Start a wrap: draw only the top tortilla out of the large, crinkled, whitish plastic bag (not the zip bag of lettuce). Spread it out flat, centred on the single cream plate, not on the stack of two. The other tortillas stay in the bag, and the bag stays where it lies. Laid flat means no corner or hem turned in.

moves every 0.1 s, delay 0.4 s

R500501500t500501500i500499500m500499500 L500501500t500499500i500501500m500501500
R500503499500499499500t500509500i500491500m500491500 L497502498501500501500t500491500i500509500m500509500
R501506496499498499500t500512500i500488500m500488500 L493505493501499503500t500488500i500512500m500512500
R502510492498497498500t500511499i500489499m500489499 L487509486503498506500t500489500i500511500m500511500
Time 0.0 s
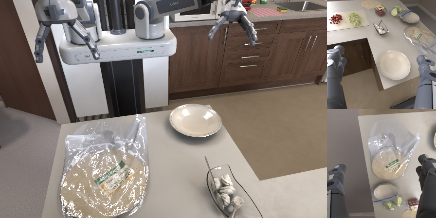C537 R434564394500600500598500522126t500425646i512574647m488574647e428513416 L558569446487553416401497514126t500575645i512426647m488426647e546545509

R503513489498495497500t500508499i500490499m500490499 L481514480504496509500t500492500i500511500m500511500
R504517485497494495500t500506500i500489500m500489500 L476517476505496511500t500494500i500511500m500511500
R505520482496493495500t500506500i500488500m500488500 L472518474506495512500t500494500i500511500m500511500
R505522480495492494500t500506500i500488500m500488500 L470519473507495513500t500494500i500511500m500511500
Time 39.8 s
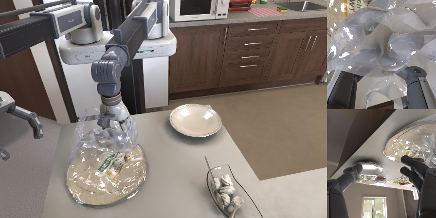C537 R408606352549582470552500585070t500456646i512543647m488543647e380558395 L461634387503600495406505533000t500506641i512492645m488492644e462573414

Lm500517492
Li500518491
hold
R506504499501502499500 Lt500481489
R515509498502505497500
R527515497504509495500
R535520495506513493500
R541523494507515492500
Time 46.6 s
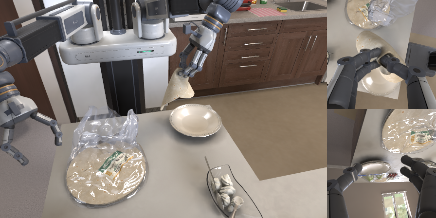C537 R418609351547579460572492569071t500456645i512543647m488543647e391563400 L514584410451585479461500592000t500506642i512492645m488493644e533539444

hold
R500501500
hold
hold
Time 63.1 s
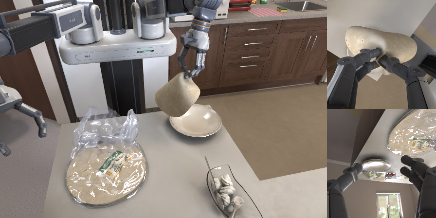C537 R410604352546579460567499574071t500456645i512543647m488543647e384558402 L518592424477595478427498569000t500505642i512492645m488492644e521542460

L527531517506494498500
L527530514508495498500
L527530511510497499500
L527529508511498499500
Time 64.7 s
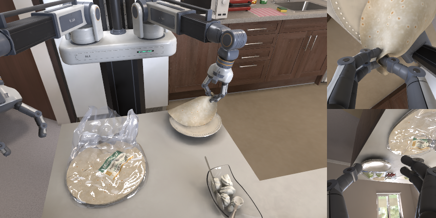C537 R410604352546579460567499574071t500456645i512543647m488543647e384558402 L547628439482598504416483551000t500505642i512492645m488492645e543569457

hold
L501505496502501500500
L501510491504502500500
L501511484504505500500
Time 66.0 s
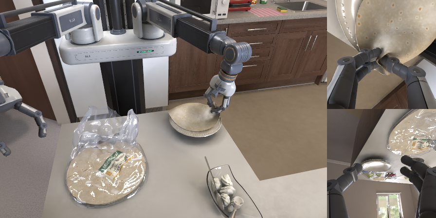C537 R410604352546579460567499574071t500456645i512543647m488543647e384558402 L547632426483598513424479561000t500505642i512492645m488492645e544572439

hold
hold
L498501497498501499500
L497502493497502498500
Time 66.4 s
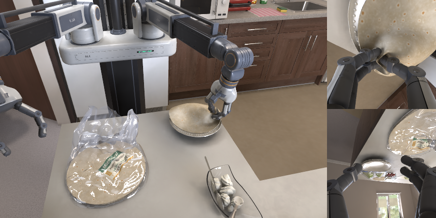C537 R410604352546579460567499574071t500456645i512543647m488543647e384558402 L546632419485598515429479567000t500505642i512492645m488493645e543573431

L496502491497503497500
L496502491498503497500
L498501494
hold
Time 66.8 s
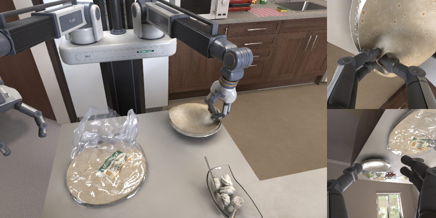C537 R410604352546579460567499574071t500456645i512543647m488543647e384558402 L546632417486598513429481568000t500505642i512492645m488493645e543573431

hold
hold
Lt500485492i500514494m500513494
Lt500503499i500498499m500497499
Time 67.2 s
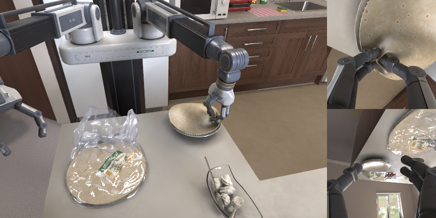C537 R410604352546579460567499574071t500456645i512543647m488543647e384558402 L545633414489599512431484570000t500505642i512492645m488493645e540573430

Lt500524504i500479502m500478502
Lt500531504i500475502m500474502
Lt500528503i500475501m500476502
Lt500514500i500486500m500487500
Lt500504500i500494500m500493500
Lm500494500
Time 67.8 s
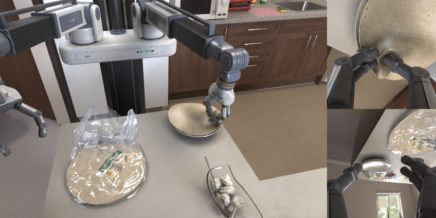C537 R410604352546579460567499574071t500456645i512543647m488543647e384558402 L545633414489599512431484570019t500518644i512482646m488482646e540573430

Lm500494501
Lm500494501
L500501501m500494501
L500500501m500494501
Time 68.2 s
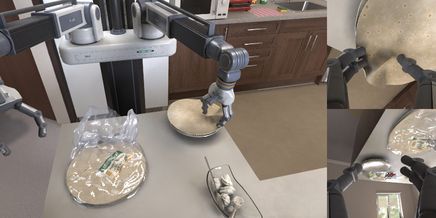C537 R410604353546579460567499574071t500456645i512543647m488543647e384558402 L545632414489599511430484570054t500537645i512464647m488467646e540573430

L500498500
L500497500
L500496500m500499500
L500495501m500502500
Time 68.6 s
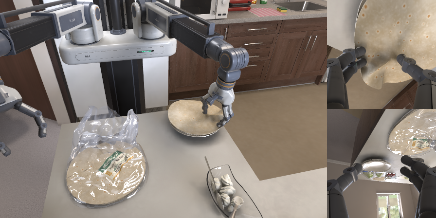C537 R410604353546579460567499574071t500456645i512543647m488543647e384558402 L545632414489599511430485570056t500537646i512464647m488464646e540572430

L500491501498499501500m500503500
L500484503496498501500
L500476505494497502500
L500470507492497503500
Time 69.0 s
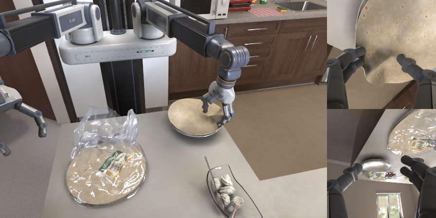C537 R410604352546579460567499574071t500456645i512543647m488543647e384558402 L545631414489599512431484570057t500537646i512464647m488460647e540571430

L500469511490496504500
L499470516488495506500
L498473521487494507500
L497475524486493508500
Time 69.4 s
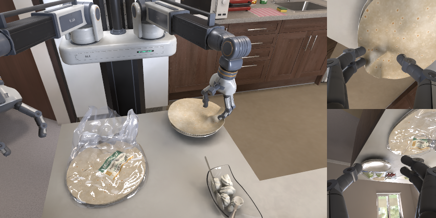C537 R410604352546579460567499574071t500456645i512543647m488543647e384558402 L545623415487599505429487569056t500537646i512464647m488463647e540566433

L497476526485493508500
L496477526485493508500
L496477526485494508500
L496478525486494507500
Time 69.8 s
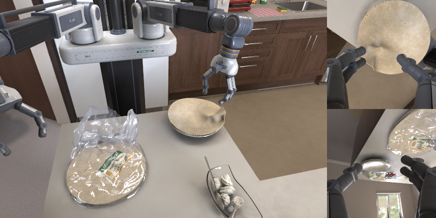C537 R410604352546579460567499574071t500456645i512543647m488543647e384558402 L544611421480597487425493565056t500537646i512464647m488463647e543556448

L497481522488495506500
L498487516491496505500
L499492509494498504500
L499497504
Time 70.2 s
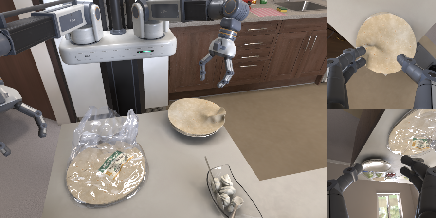C537 R410604352546579460567499574071t500456645i512543647m488543647e384558402 L542601431472589465419498559056t500537646i512464647m488463647e543552469

hold
hold
L500501501
hold
